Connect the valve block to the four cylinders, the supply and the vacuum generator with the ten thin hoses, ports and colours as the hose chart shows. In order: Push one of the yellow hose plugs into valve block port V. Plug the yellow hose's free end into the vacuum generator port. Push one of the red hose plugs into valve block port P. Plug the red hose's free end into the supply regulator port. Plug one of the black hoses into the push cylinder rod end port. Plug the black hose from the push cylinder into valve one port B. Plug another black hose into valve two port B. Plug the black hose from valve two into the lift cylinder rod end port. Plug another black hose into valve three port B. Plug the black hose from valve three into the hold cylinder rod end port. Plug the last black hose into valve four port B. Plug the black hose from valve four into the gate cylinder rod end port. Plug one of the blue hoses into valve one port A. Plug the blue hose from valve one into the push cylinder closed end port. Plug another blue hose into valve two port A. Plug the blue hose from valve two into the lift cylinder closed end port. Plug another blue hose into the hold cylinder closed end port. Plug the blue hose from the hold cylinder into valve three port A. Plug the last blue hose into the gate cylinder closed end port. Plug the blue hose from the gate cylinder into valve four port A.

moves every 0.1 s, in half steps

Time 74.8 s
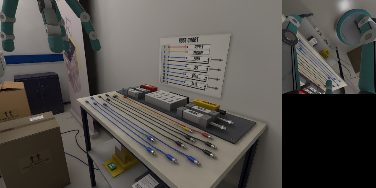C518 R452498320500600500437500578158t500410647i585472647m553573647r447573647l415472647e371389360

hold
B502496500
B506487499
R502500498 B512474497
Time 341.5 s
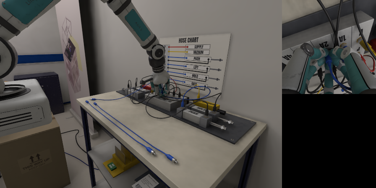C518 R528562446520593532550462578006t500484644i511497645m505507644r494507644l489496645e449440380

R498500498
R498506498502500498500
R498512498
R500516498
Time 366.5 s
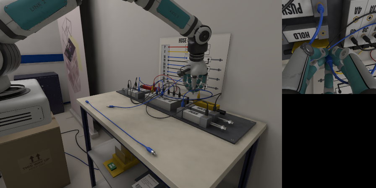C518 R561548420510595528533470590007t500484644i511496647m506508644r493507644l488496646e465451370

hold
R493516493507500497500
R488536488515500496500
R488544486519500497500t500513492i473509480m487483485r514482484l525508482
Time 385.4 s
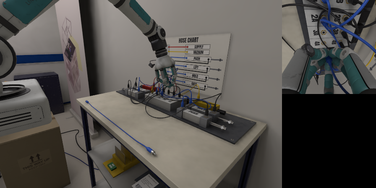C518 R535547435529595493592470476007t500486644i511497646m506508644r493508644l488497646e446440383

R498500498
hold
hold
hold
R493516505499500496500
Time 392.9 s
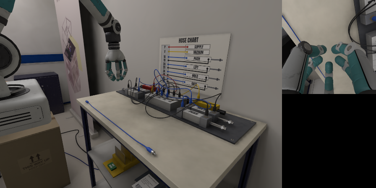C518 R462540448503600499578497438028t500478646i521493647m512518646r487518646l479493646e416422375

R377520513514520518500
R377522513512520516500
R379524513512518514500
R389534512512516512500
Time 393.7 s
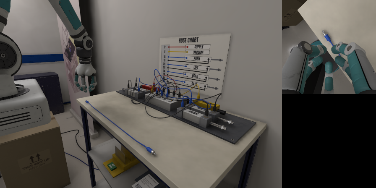C518 R419558454489598515561519423028t500478646i521493647m512518646r487518646l479493646e407422378

R496550497
R500530498
R500512498
hold
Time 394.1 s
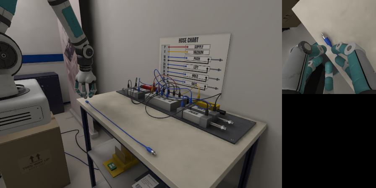C518 R419565454488598516560520423028t500478646i521493647m512518646r487518646l479493646e409424383

hold
R498498498
R495508509
R491518519
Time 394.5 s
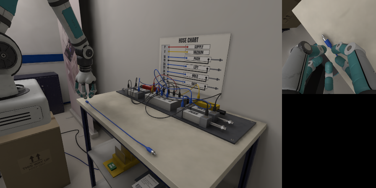C518 R418566455488598516560520423028t500478646i521493647m512518646r487518646l479493646e409425384

R491528519500502500500
R492532515
R495528507
R498524500
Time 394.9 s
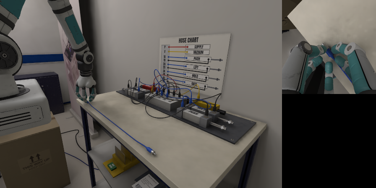C518 R417574459488598516559520422028t500478646i521493647m512518646r487518646l479493646e410429391

R500516498
R500510498
R498504498
Rt500500501
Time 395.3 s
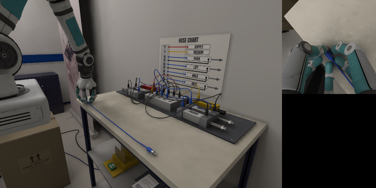C518 R417576459488598517559521422027t500479646i521493647m512518646r487518646l479493646e410430393

R498502498t500499501
R496502501
R495502503t500498501
R495502503t500500501i498501500m499499500r501499500l501501500
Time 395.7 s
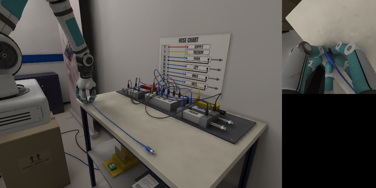C518 R416576460488598517559521422027t500479646i521493647m512518646r487518646l479493646e410430394

R496500501t500504501i495502500m498496500r503496500l504502500
Rt500499500i495502500
R498500498t500498500i494502500m497496500r503496500l505502500
Ri494502500m497496500r503496500l505501500
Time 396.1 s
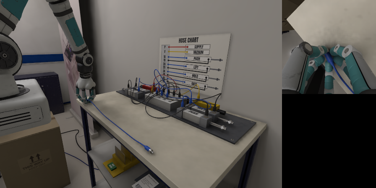C518 R416576461488598517559520422021t500480646i516495647m511514647r489515647l483495647e410430394

R498500500i494502500m497496500r503496500l505501500
Ri494502500m500500499r500500499l505502500
R498498500i499500499r500500499l505502500
R498496498t500502499i494501496m496495497r504495497l504501497
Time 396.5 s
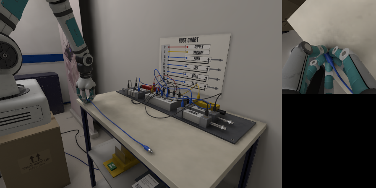C518 R415576461488598516559520422021t500479646i513497648m510513646r490514647l487496648e409431394

R498492498t500505498i490502494m493491496r507491495l508502495
R498486498m494492496
R500480498m496495497r504495497l508502495
R501478496i491503495r503497498
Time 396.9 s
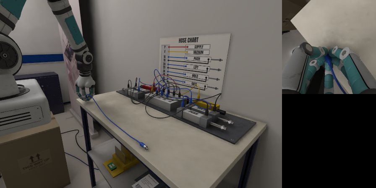C518 R415573461488598516559520422010t500482645i511496647m506509645r493509645l487496646e409429392

R501484496m497496497r502498499
Rl508501496
Rt500501500
Ri491503495r501498499
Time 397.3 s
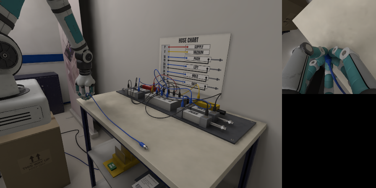C518 R415572461488598516559520422010t500483645i511496647m506509645r493509645l487496646e409428391

R500496498t500502499i488504493m496494496r505494496l511502494
R503486492t500509494i479508485m490486489r511486488l521505486
R508470487t500517489i469511474m484478479r517478478l531508475
R517450478498498500500t500518488i467511471m483477477r518476476l533509473
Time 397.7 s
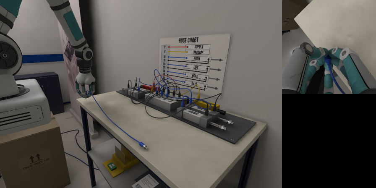C518 R417567460488598516559520422006t500484644i510497646m505507643r494507643l488496645e408427388

R527434469496494497500t500517489i467511471r517477477
R542420472495486495500i468511472r517479478
R560416478493480493500
R581428495489476490500
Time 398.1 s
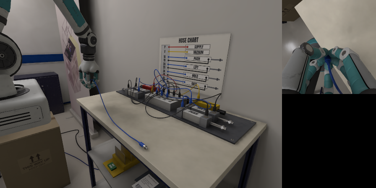C518 R425552455490599512567516428006t500484644i510496646m505506643r494506643l488496645e408421376

R597444514487472490500l532508473
R603460527488468488500
R606472533490466484500
R606476535490466484500
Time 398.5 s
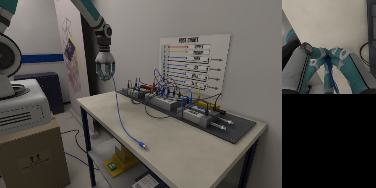C518 R451542461498600501585502447006t500484644i510496646m505506643r494506643l488496645e414424381

R606476535490466482500
R606476535493464481500
R604476533495464481500t500518488r517478478l530510475
R604476533495466481500
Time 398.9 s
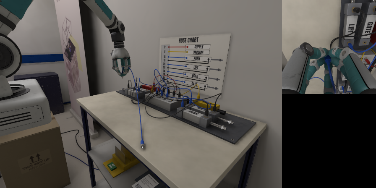C518 R475537469512599497595488472005t500484644i510496646m505506643r494506643l488496645e422430389

R604476533497466481500
R604476535499468482500
R604478535498470484500
R600494532500474486500
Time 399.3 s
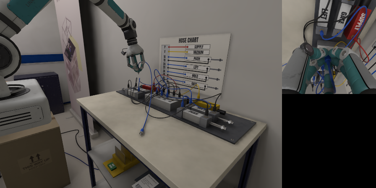C518 R495533476523597498597477493005t500484644i510496646m505506643r494506643l488497645e430438396

R593516529502478486500
R564542519501484490500
R533560509501490494500
R512558504
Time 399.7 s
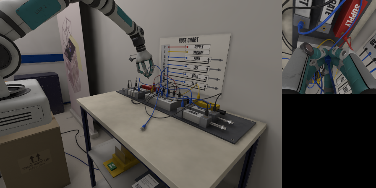C518 R511541481529596501596471505005t500484644i510496646m505506643r494507643l488497645e437447401

R500544500503498496500
R498524498
R499506496
hold
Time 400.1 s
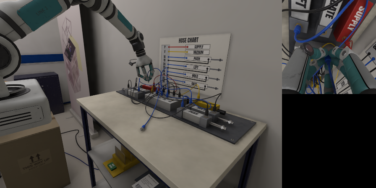C518 R511548481530595502595470506005t500484644i510496646m505506643r494507643l488497645e438449402

hold
R493516503499500504500
R491536509497500506500
R491546509497500508500
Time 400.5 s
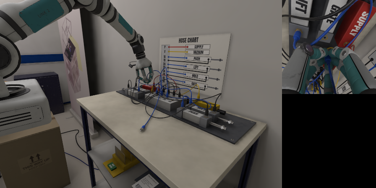C518 R510553483527596500596473506005t500484644i510496646m505506643r494507643l488497645e439451404

R491542507497500508500
R494534501
R498524498500500502500
R501512496
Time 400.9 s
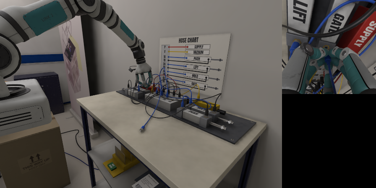C518 R509561483524597499597476506005t500484644i510496646m505506643r494507643l488497645e440456407

hold
R498498498
hold
hold
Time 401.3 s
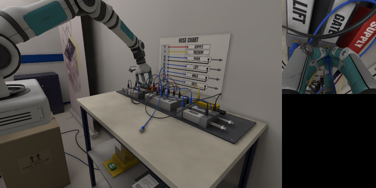C518 R508561483524597499597476506005t500484644i510496646m505506643r494507643l488497645e441457407

hold
R500500498
R500506498
R501510496
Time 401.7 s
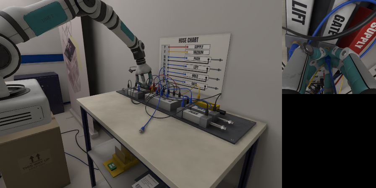C518 R508562484524597499597476506005t500484643i510497646m505506643r494507643l488497645e441457408

R501512496
R501516496
R501520496
R501522496
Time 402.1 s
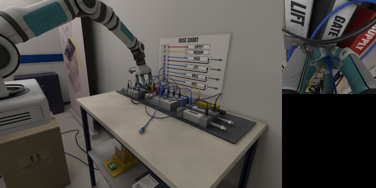C518 R508563484524597500597476506005t500485643i510497646m505506643r494507643l488497645e441458408

R501524496
R501526494
R501528494
hold
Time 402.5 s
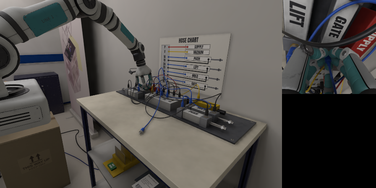C518 R509564484524597500597476506005t500485643i510497646m505506643r494507643l488497645e441459408

hold
R501514496
R501506496
R501500496
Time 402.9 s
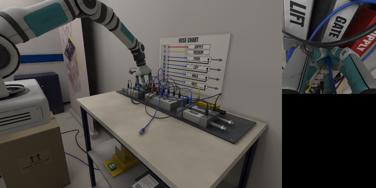C518 R509564484524597499597476506005t500485643i510497646m505506643r494507643l488497645e441459408

R501496496
R501494496
R501492496
hold
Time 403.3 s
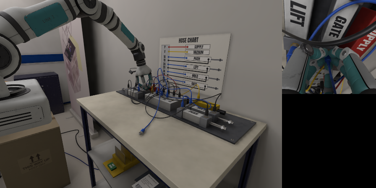C518 R509564484524597499597476506005t500485643i510497646m505506643r494507643l488497645e441458408

hold
hold
R501500496500500498500
R499508496
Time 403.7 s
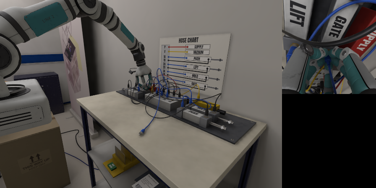C518 R509564483524597499597476506005t500485643i510497646m505506643r494507643l488497645e441458408

R499512496
R501516496
R501516496500500500500
hold
hold
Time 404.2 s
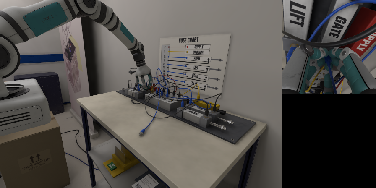C518 R509564484525597500597475506005t500485643i510497646m505506643r494507643l488497645e441458408

R501510496
R501504496i469510474r517478479l530509476
R501502496t500512493i477507482m489485486r512485486l523506484
R501500496t500502499i495502494m499499497r502499497l506501495
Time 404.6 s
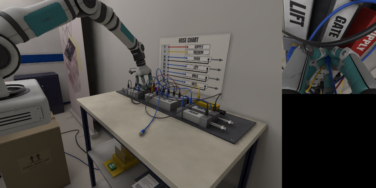C518 R509564483525597500597476506006t500484644i510496646m505507643r494507644l488496645e441458408

R501498496t500495503i509497500m507510503r494509502l493497501
R501496496t500494503i511497501m508511503r493511503l491497501
Rt500494503i511496502l491496502
Rt500496502i505498502m503504502r497505502l496498502
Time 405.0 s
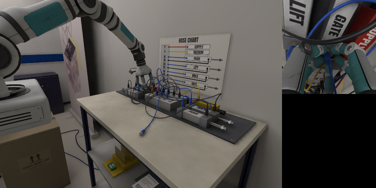C518 R509563483525597500597475506027t500478647i521493646m513517646r487517646l479493646e441458408

Rt500497501l499499501
R498498498i499500500
hold
hold
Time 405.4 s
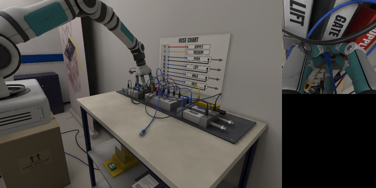C518 R509563483525597500597475506029t500477647i521493647m513518647r487518647l479493647e441458408

R498470498t500500501
R498436498t500501500
R499404496500498500500
R499390490500494502500r501500500
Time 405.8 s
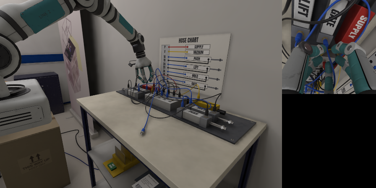C518 R508551483525597500597475507028t500477647i521493647m513518647r487518647l479493647e439452405

R497392463499486506500
R495408433499478510500
R496446400498474512500
R495488378498472514500
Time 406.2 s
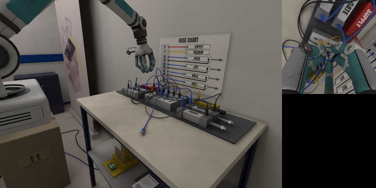C518 R508533470519598503596481522028t500477647i521493647m513518647r488518647l479493647e435438392

R494512372496468516500
R492520372494466515500
R492522372492464515500
R494522372492464515500
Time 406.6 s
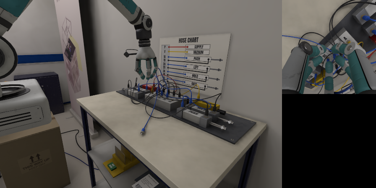C518 R505537439506600502587494549028t500477647i521493647m513518647r488518647l479493647e433429378

R494522372490464515500
R494522372490462515500
R494520372488464514500
R494520372488466512500
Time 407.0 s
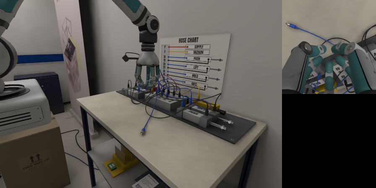C518 R504542414496600496572505569028t500477647i521493647m513518647r488518647l479493647e433426369

R492524374488466510500
R493526376489468508500
R493538390489474507500
R495552408489478505500
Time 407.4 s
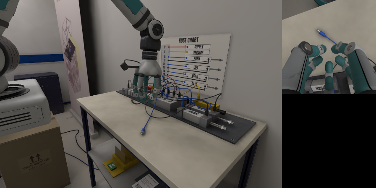C518 R502548387492599488553515583028t500477647i521493647m513518647r488518647l479493647e434424362

R496564441492484503500
R498568469493490503500
R500558488496494501500
R499544496
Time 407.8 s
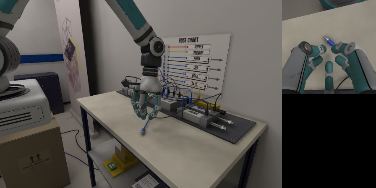C518 R502562379490598482545520587028t500477647i521493647m513518647r488518647l479493647e441429363

R498522498
R498506498500500498500
hold
hold
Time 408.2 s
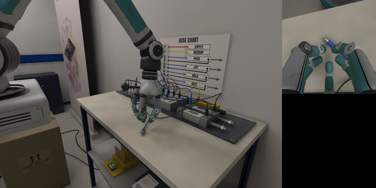C518 R502566379491598482545520587028t500477647i521493647m513518647r488518647l479493647e443430364

R490510497500490500500
R485520494500478500500
R485526494500472500500
R489526494500474500500
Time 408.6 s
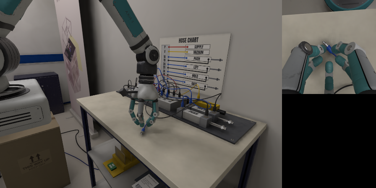C518 R500569378494598481533520592028t500477647i521493647m513518647r488518647l479493647e443430364

R492528497500482500500
R496526497500490500500
R498520498500496500500
R498512498
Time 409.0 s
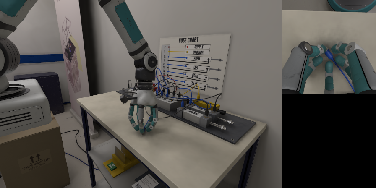C518 R499575377495598480524520595028t500478647i521493647m513518647r488518647l479493647e446432366

hold
hold
R499504496
R497504492t500501500
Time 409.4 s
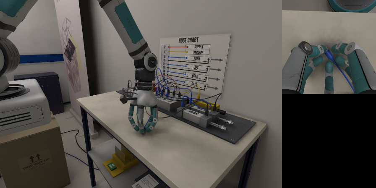C518 R499575377495598480524521595027t500478647i521493647m513518647r488518647l479493647e446432366

R495504489
R495502489t500501501i498501500m498498500r501498500l503501500
R497502492t500503501i495502500m496495500r503496500l506502500
Rt500504501i495502500r503495500
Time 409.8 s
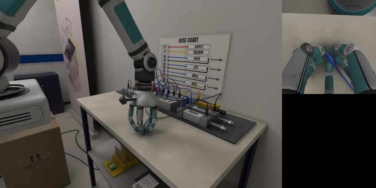C518 R499576376495598480524521595022t500482647i518494647m511515648r489516647l482494647e446432365

R497502495t500504500i495502499r501497499l506502499
Rt500506500i494502500m499499499r500499499l506502499
R499504494l506502500
R499504494t500507499i495502500l505502500
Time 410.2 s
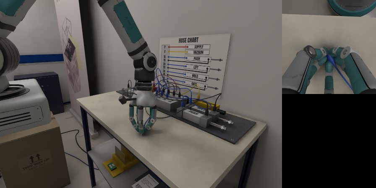C518 R498575375495598480524521595021t500485648i513496647m511516648r488517648l488496647e446432365

R499504496t500507499i494502500l505502500
R499502496t500507499i494502499r501498499l501500499
R498498498t500508499i496501500
R498494498t500508499i499499499
